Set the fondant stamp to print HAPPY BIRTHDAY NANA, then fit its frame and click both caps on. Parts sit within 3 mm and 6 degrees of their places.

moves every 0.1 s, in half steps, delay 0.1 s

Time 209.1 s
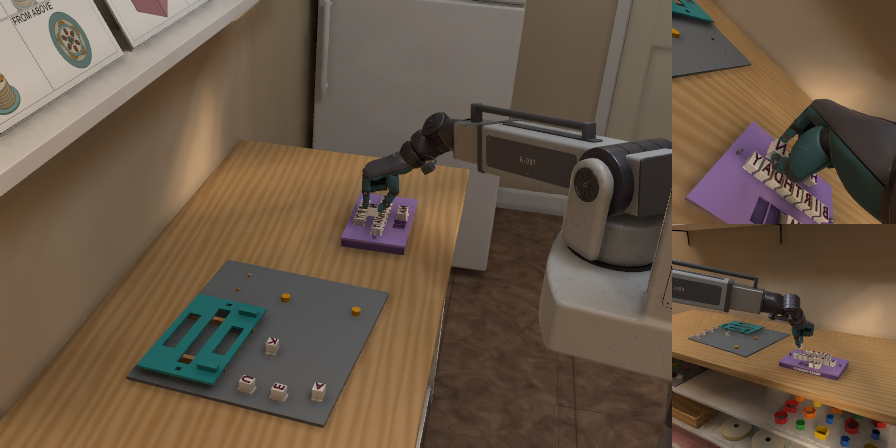C526 R537710702487599502402487514002t515531622i516563622m507533570r492528564l483531556e584658680

R556510537501506497500
R544514529501506497500
R528518520
R515518512
hold
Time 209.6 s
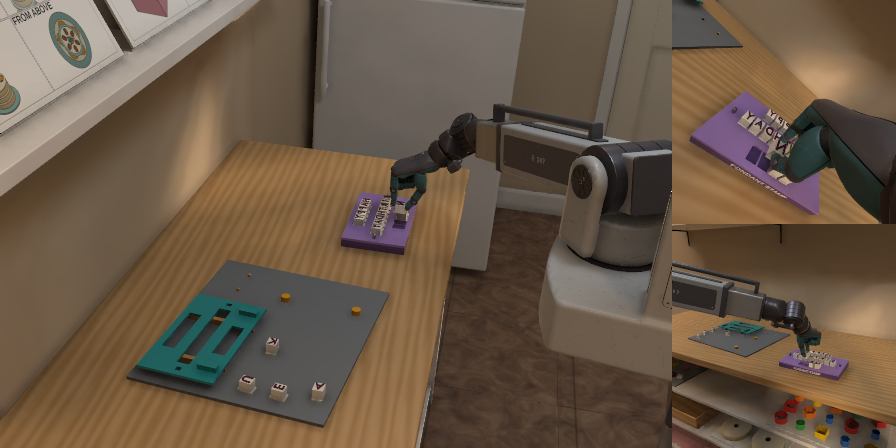C526 R550713710488599502403488518002t515531622i516563622m507533570r492528564l483531556e592661685

R500504500
hold
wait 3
R496500499
hold
hold
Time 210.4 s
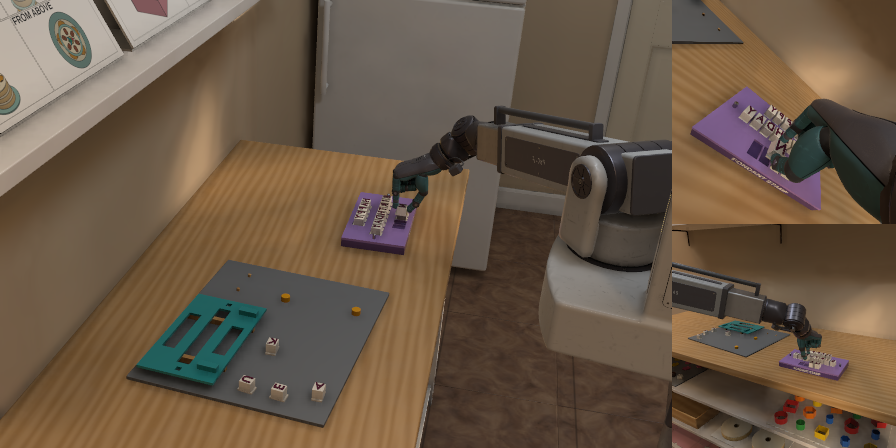C526 R550714711488599503402488518002t515531622i516563622m507533570r492528564l483531556e592661685

R498500501
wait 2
R496504501499504496500
R497510503498506494500
R497516503498504494500
R498520501
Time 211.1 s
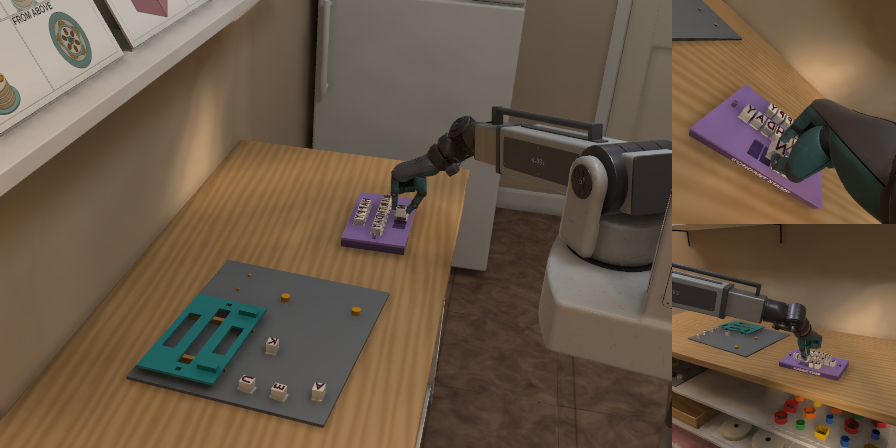C526 R550716711491600502403491521002t515531622i516563622m507533570r492528564l483531556e590662685

R498520501
R498518501
R498514501
R498512501
R498508501
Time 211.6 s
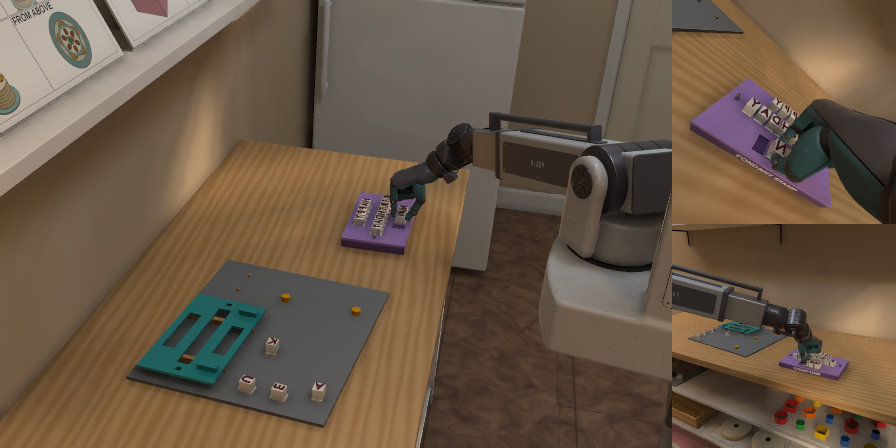C526 R550720711491600502403491521002t515531622i516563622m507533570r492528564l483531556e590666686

R498506501
hold
hold
Rt502507498i501495499
R498498501t500502500i500498500r500500499l500500501
Rt500499500i500501500r500500501l500500501
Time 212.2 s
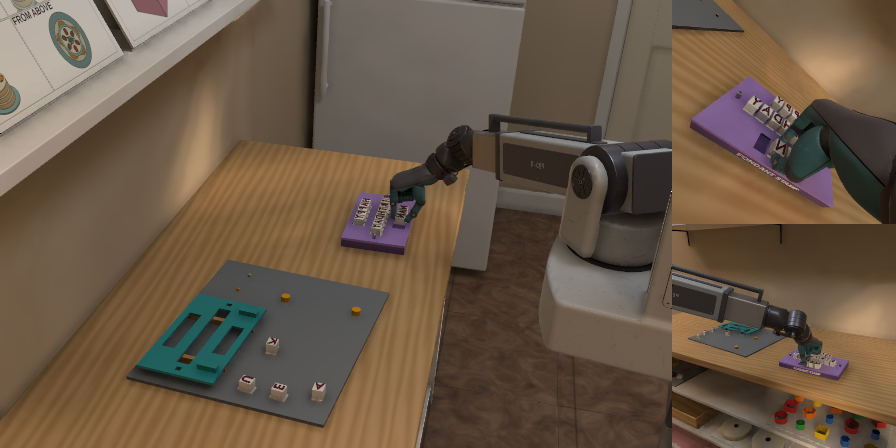C526 R550721711491600502403491521002t515531622i516564622m507533570r492528564l483531556e590666686

Rr499500500l501500500
Rt500500499i500501500r500500499l501500500
Rt500500499i500501500r500500499
Rt500497500i500503501
R499498498t500493500i499508500m500500504r500500503l500499504
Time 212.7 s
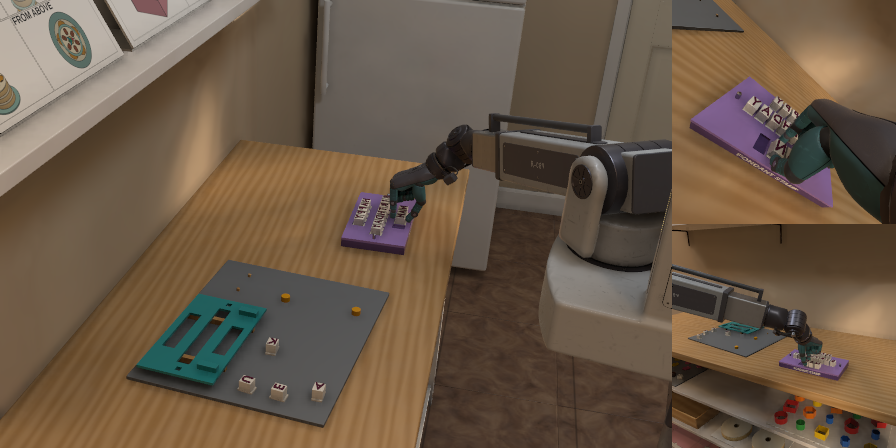C526 R550721711491600502403491521005t515529622i516565623m507533570r492528565l484531556e590666686

R499482498t500494500i499507500m500501506r500501506l499500508
R496464495498498501500t500497500m500502511l499500506
R488454468498490501500i500501500m500502507l499501509
R479454435500480500500m500503505r499501503
R471468402500472500500m500501503r499501503l500501506
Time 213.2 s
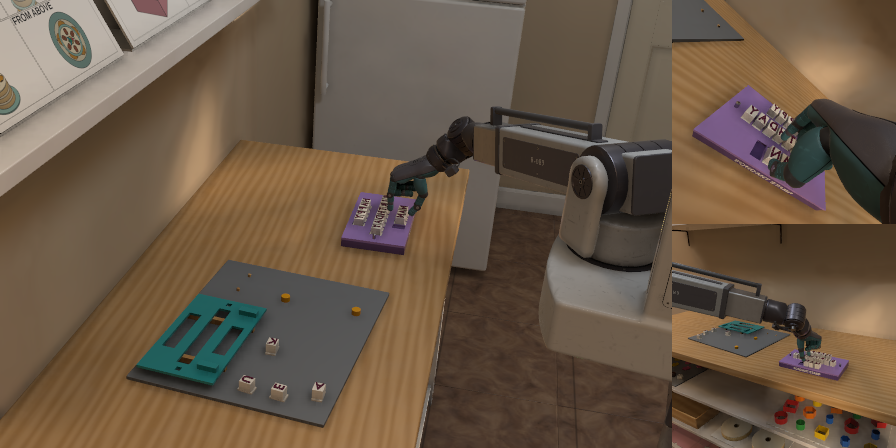C526 R549713706491600501402491517015t515523622i515572623m507535581r492529572l482531565e589658681

R466482382500466500500m499501503r499501503l501501502
R461494374500464500500r500501503l501501502
R456498371499462503500m500501502r500501503l501501502
R443500378499458503500m500500502
R428502388498454501500
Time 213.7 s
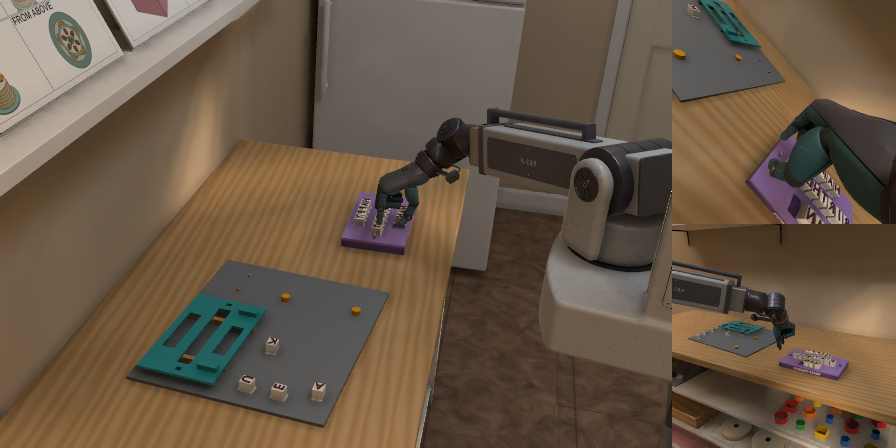C526 R539709675491600499402491485016t515523622i515572623m506536584r492531577l482532570e581656661

R418502391498454501500m500500502
R420502389496456501500
R425502385496460501500
R428502383499462503500
R434500381499464503500
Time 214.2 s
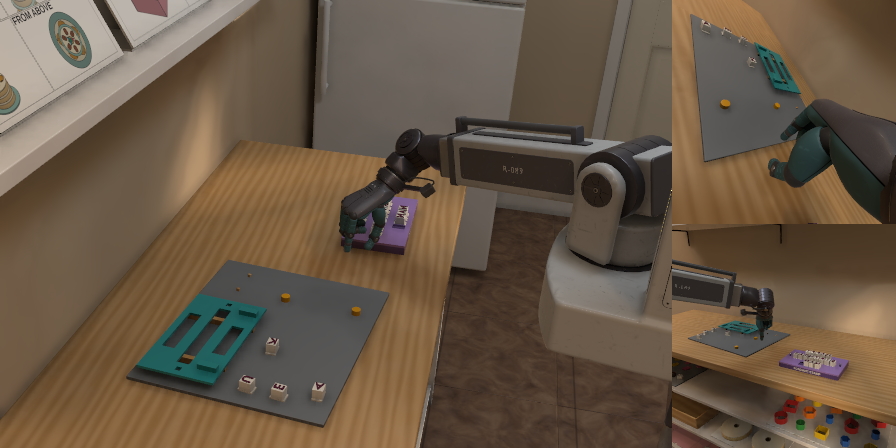C526 R520709645492600495415490449016t515523622i515572623m506536586r491532578l482532570e561656645

R439500377496464501500
R446502375496466501500
R452502373498466501500
R460502370498468501500
R466502370496468501500
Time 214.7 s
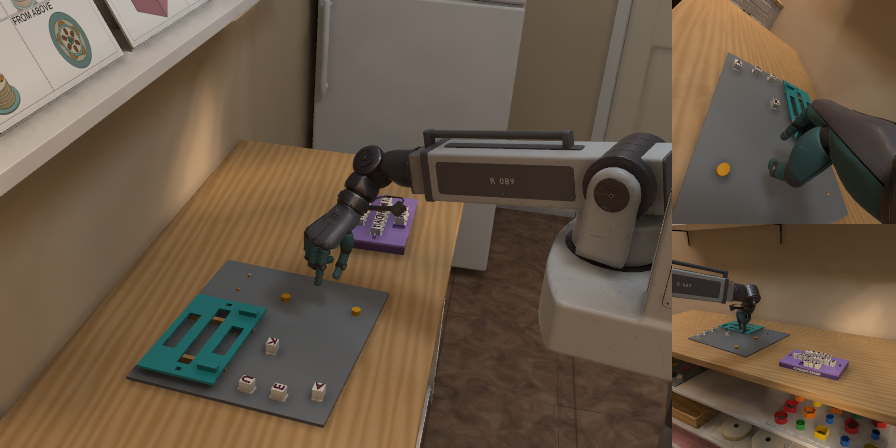C526 R506709611494600493435490425016t515523622i515572623m506536587r491532578l482532570e544656624

R474500369496468501500
R480500367496468501500
R488502366496468501500
R498506369496468501500
R507512378498470501500
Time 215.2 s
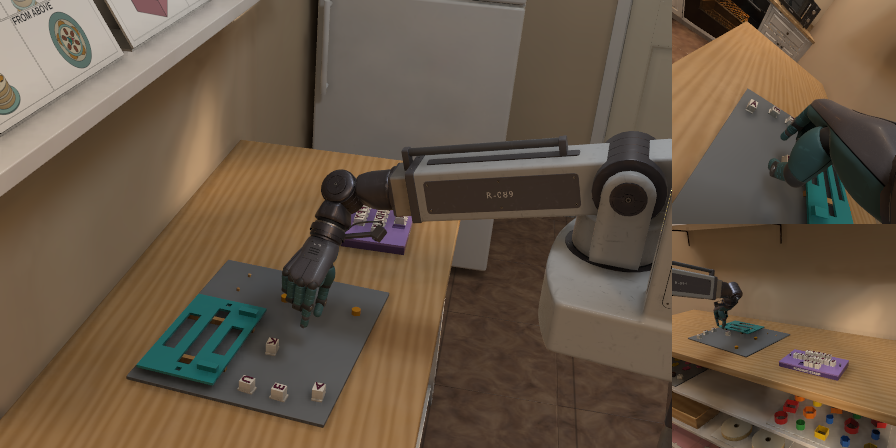C526 R502710576496599490459489409016t515523622i515572623m506536587r491532578l482532570e534657600

R513518393498474501500
R515524418496480501500
R517528441496484501500
R513530466497490499500
R507528483
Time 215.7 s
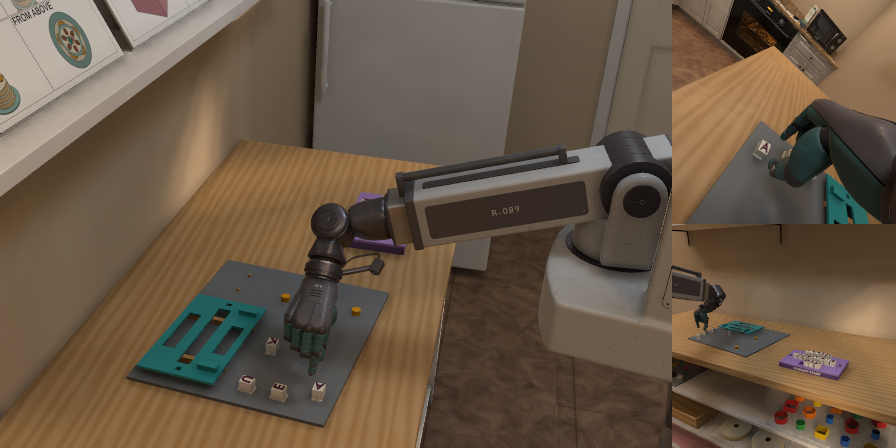C526 R506715553497599489478488403016t515523622i515572623m506536587r491532578l482532570e533662585

R501518496498498501500
hold
R499500503
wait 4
R501500504
hold
